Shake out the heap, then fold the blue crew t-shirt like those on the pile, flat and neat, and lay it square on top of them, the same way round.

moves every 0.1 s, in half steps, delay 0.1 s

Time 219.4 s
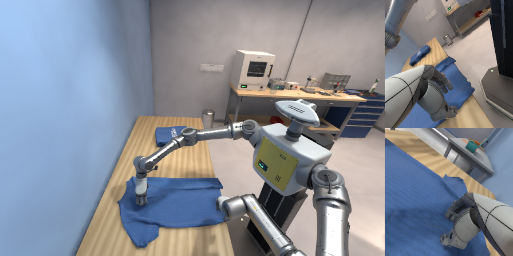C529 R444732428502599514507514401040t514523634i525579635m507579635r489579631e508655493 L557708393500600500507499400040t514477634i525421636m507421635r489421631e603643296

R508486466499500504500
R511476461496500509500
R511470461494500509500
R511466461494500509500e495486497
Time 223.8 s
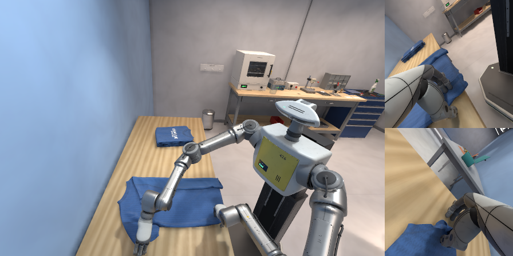C529 R455735364474597498507500400043t514521634i525580635m507581635r489581631e513662459 L558734400500600500507500400041t514478634i525421635m507421635r489420631e602664303

L502506502500500500500
hold
Li500498501
Rt500502500i500499500m500499500r500498500 Lt500498500i500500501m500500501r500502500
Rt501505500i500496500m500496500r500495500 Lt501495500i500503500m500504500r500505500
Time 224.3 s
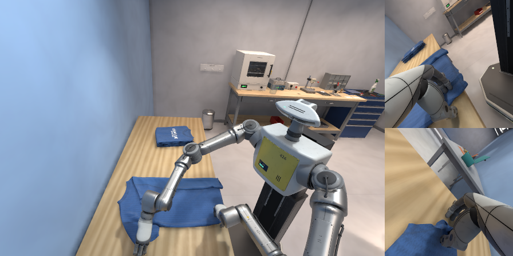C529 R455735364474597497507499400043t514521634i525580635m507581635r489581631e513662459 L558735400500600501507501400040t514478634i525422635m506422635r489420631e603664303

Rm500496500r500495500 Li500504500r500505500
Rt501504500i500496500m500496500r500495500 Lt501496500i500504500m500504500r500505500
Rt500503500i500495500m500496500r500495500 Lt501497500i500504500m500504500r500505500
Rt500503500i500495500m500496500r500495500 Lt501497500i500504500m500504500r500505500
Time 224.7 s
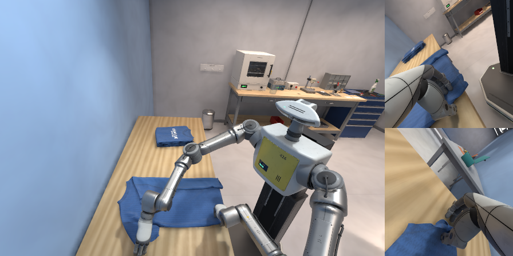C529 R455735364474597497507499400034t515526634i525578636m507575635r489574631e513662459 L558735401500600501507501400030t515472634i525425635m506426635r489427631e603664303

Rt500503500i500495500m500496500r500495500 Lt501497500i500504500m500504500r500505500
Rt500503500i500494499m500496500r500495500 Lt501497500i500504500m500504500r500505500
Rt500503500i500494499m500496500r500495500 Lt501497500i500504500m500504500r500505500
Rt501503500i500494500m500496500r500495500 Lt501497500i500504500m500504500r500505500
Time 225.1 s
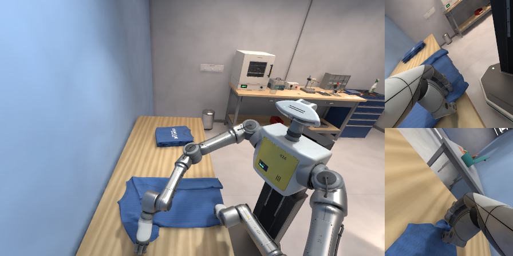C529 R455735364474597497507499400025t515530634i524573635m507570635r489567631e513662459 L558735401500600501507501400023t515469634i525429635m506431635r489434631e603664303

Rt501504500m500496500r500495500 Lt501497500i500504500m500504500r500505500
Ri500495500m500495500r500495500 L502506498t501497500i500504500m500504500r500505500
Rt501503500i500494499m500495500r500495500 Lt501497500i500504500m500504500r500505500
Rt501503500i500494499m500495500r500495500 Lt501497500i500504500m500504500r500505500
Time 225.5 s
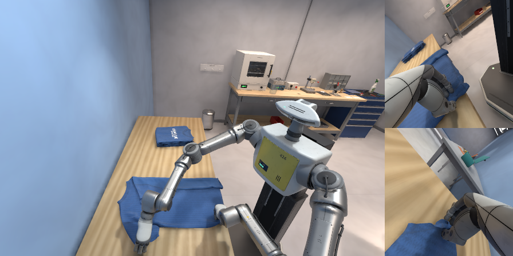C529 R455735364474597497507499400017t516534634i524569636m507564635r489561631e513662459 L558735401500600501507501400015t516465634i525433635m507435635r489440631e602664303

Rt501504500i500495500m500495500r500495500 Lt501497500i500504500m500504500r500505500
Ri500496500m500495500r500495500 Lt501497500i500504500m500504500r500505500
Rt501504500i500495500m500495500r500494500 Lt501497500i500504500m500504500r500505500
Rt501504500i500494500m500495500 Lt501497500i500504500m500504500r500504500
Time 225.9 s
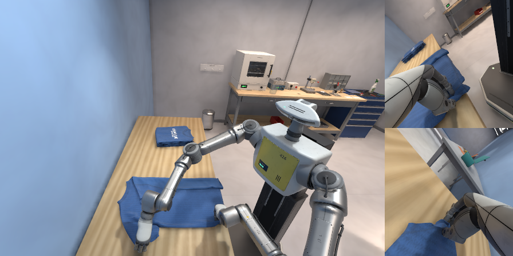C529 R455734364474597497507499400007t516538634i524564636m507558635r489554632e513662459 L558734401500600501507501400007t517462634i525438635m507440635r489446632e602664303

Ri500494500m500495500 Lt501496500i500504500m500504500
Rt501504501i500493500m500495500 Lt501496500i500504500m500505500
Rt501505500i500492499 Lt501495500i500505500m500505500
Rt501507500i500492499 Lt501494500i500499500m500506500
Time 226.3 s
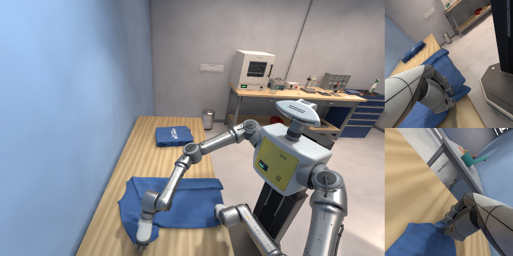C529 R455734363474596497507499400001t517539635i525559637m507555637r489552632e513662459 L558734401500600501507501400003t517461635i525441636m507443636r489449632e602664303

Rt501505498 Lm500500499
Rt502518494i498490496m499492496 Lt502484495i498509497m499505497
Rt504530488i496483493m498488494 Lt503473489i497516495m499509496
Rt505538483i495480491m498486493 Lt504465483i496521492m499513495
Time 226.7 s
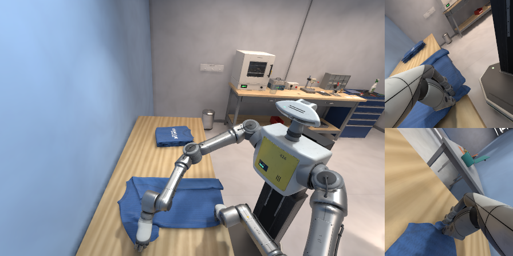C529 R455734363474597498507499400000t517540635i525556636m506555637r489552632e513662459 L558734400500600501507501400000t517458635i524443636m507443636r489449632e602664303

Rt505538483 Lt504466483i496520491
Rt505536483 Lt504465483
Rt504534483 Lt504465483
Rt504534483 Lt504465483
Rt504534483 Lt504465483
Rt504534483 Lt504465483
Rt504534483 Lt504465483
Rt504534483 Lt504465483
Rt504534483 Lt504465483
Rt504534483 Lt504465483
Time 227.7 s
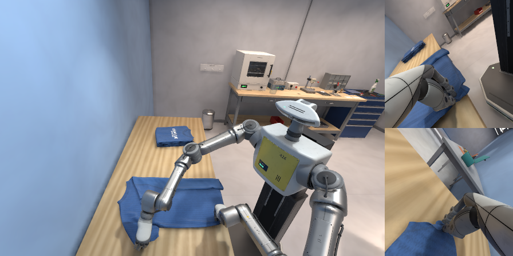C529 R455734364474596498507499400000t517543635i526556636m503551636r489550631e513662459 L558734401500600500507500400000t517458635i527445635m507444636r489449632e602664303

Rt504534483 Lt504465483
Rt504534483 Lt504465483
R505496505t504534483 L502500500t504465483
R505484507t504534483 L502492502t504465483
R504472507t504533484m503491495 L503484504t504465483
R502466508t503525489i495484493m503494496 L504480507t504465483i493517492
R504466507t502516494i496489496m502495497 L502478508t504467484
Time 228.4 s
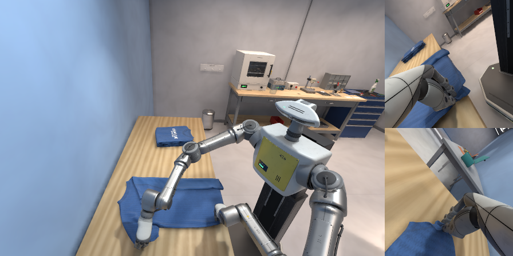C529 R455731365474597498507500400000t517544635i527556636m506552636r489551631e511660462 L558732401500600500507500400000t518454634i526450634m507444637r489449632e602663303

R504468509t502516494 L502478508t503470485m499513493
R502476508t502516494 L501484504t503472485
Rt502516494 L502492502t503473486
Rt502516494 Lt503472485
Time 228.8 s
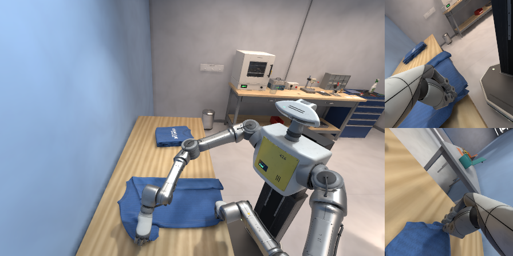C529 R455726366474597498507500400000t517544635i526557637m506553636r489551631e510658465 L558729402500600500507500400000t518451633i528448634m510445636r489449632e601662303

Rt502516494 Lt503474486i492515493
Rt502516494 Lt503474486
Rt502516494 Lt503474486
Rt502516494 Lt500492497i497508497m498501499r500496500
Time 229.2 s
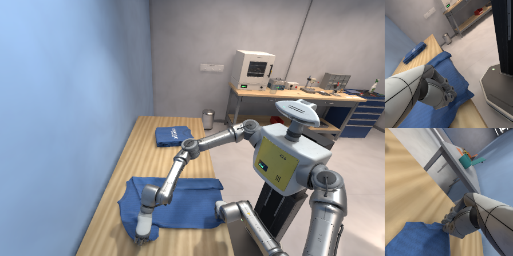C529 R455726366474597498507500400000t517544635i526557637m506553636r489551631e510658465 L558729402500600500507500400000t519449633i526444636m509448635r489449632e601661303

Rt502516494 Lt500492497
Rt502516494 Lt500491496i497509496
Rt502516494 Lt501489496i496510496
Rt502516494 Lt501493497i497508497m499500499
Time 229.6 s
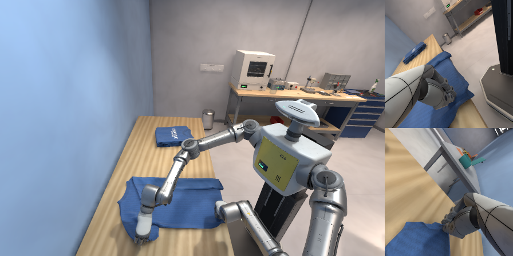C529 R455726366474597498507500400000t517544635i526557637m506553636r489551631e510658465 L558729402500600500507500400000t519450633i526444636m507448634r489445632e601661303

Rt502516494 Lt500498498i499505498m499499500
Rt502516494 Lt499503500i500502499m500498501
Rt502516494 Lt500502500i499502499m500498501
Rt502516494 Lt500501500
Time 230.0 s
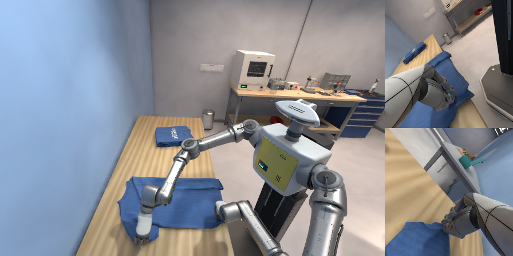C529 R455726366474597498507500400000t517544635i526557637m506553636r489551631e510658465 L558729402500600500507500400000t518453633i526443636m506447635r489445632e601661303

Rt502516494
Rt502516494 Lt500501500
Rt502516494
Rt502516494
Rt502516494
Rt502516494
Rt502516494 Lm501500500
Rt502516494
Rt502516494
Rt502516494
Rt502516494
Rt502516494
Rt502516494
Rt502516494
Rt502516494
Rt502516494
Rt502516494
Rt502516494
Rt502516494
Rt502516494
Rt502516494
Rt502516494
Rt502516494
Rt502516494
Rt502516494
Rt502516494
Rt502516494
Rt502516494
Rt502516494
Rt502516494
Rt502516494
Rt502516494
Rt502516494
Rt502516494
Rt502516494
Rt502516494
Rt502516494
Rt502516494
Rt502516494
Rt502516494
Rt502516494
Rt502516494
Rt502516494
Rt502516494
Rt502516494
Rt502516494
Rt502516494
Rt502516494
Rt502516494
Rt502516494
Rt502516494
Rt502516494
Rt502516494
Rt502516494
R503486505t502516494 L500498498504500501500t500502500i500499500m500497500r500497500
R502470512t502516494 L496494493508500500500t498513501i502488502m500488501r500492500
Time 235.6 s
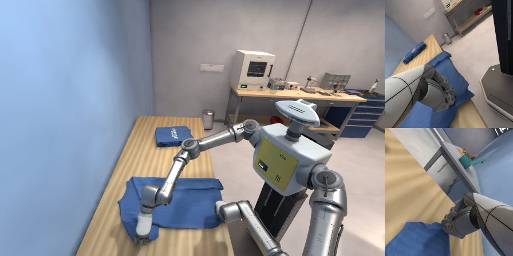C529 R455725366474597498507500400000t517544635i526557637m506553636r489551631e510657465 L558729401500600501507501400000t518454633i526443636m507446635r489444632e601661303

R501456516t502516494 L496490489510500500500t496524501i501479501m501477501r500480500
R500452518t502516494 L497488486513500502500t496523500i500481500m500483500r500477500
R500452518t502516494e489472514 L497488486515500501500i499486499m499486500r500484500
R501454516t502516494 L495490487513500502500i499493499m499493500
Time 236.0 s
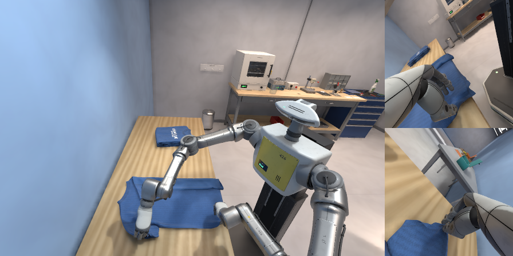C529 R455716369474596498507500400000t517544635i526557637m506553636r489551631e508653470 L557727399499600510507510401040t514479633i526421636m507424635r489420632e605660299

R500458522t502516494 L495492487512500500500t500501500i499497499
R498464531t502516494 L495494487510500500500t500500501
R499466535500500498500t502516494 L495494487510500500500
R499468537t502516494 L498496488509500502500t500499501i499501500
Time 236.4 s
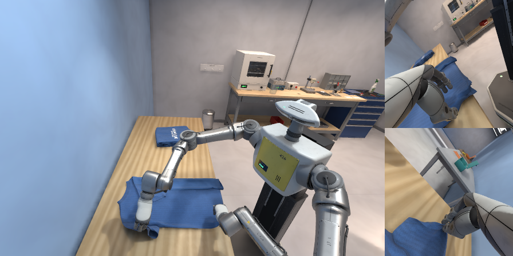C529 R454709375474597498507500400000t517544635i526557637m506553636r489551631e506648477 L555725396499598518507518402045t514480634i526418635m506419636r489419632e608658297

R499468537502500498500t502516494 L498496488509500502500t500499500
R499468537t502518493i496487495 L498496488508500500500e507496495
R497468537t502518493 L495496487510500500500
R497468537500500498500t502516494i497488495 L495498487510500500500
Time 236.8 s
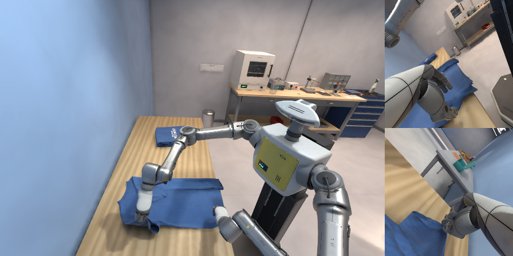C529 R454702382475597498507500400000t517544635i525557637m506553636r489551631e505645485 L554725394498597525507525403044t514479634i525419635m506419636r489419632e611658295

R497472537t502518493i497487495 L498498488508500500500
R500478541500500498500t502516494i497488495 L500498492508500500500
R498486543502500498500t502516494 L501498494508500500500
R498486543501500496500t502516494 L499498494506500501500
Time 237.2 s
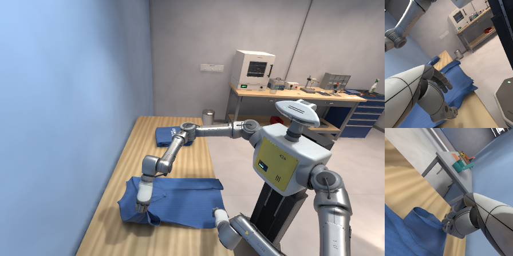C529 R453698389476597498507500400000t517544635i526557637m506553636r489551631e505643490 L554725392498595530507530405044t514479634i525419635m506419636r489419632e614659295

R498486543t502516494e501484526 L499500494506500499500
R498486543t502516494 L499500494506500499500
R498486541500500498500t502516494 L499500494506500501500
R500486541501500496500t502516494 L499500494506500501500
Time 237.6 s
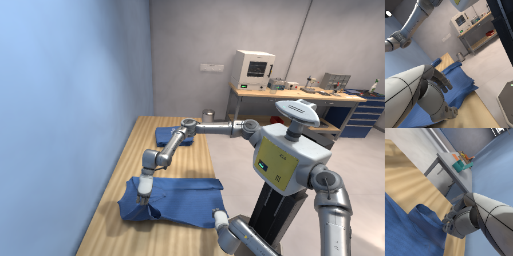C529 R452696399478597498507500400000t517544635i526557636m506553636r489551631e506639499 L553725390498594535507535407044t514479634i525419635m506419636r489419632e616662295

R500490533t502516494 L501498496506500501500
Rt502516494
R501498504t502516494
Rt502516494
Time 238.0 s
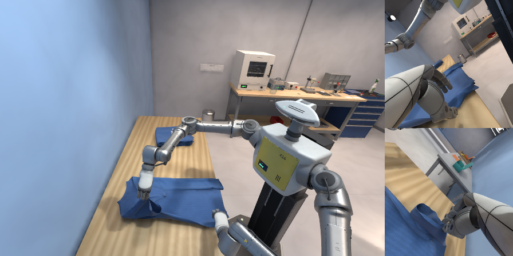C529 R452695403479598499507500400000t517544635i526557636m506553636r489551631e506639502 L553725390497593538506538408044t514479634i525419635m506419636r489419632e617663295

Rt502516494
Rt502516494
Rt502516494
Rt502516494
Rt502516494
Rt502516494 L505504507494500499500
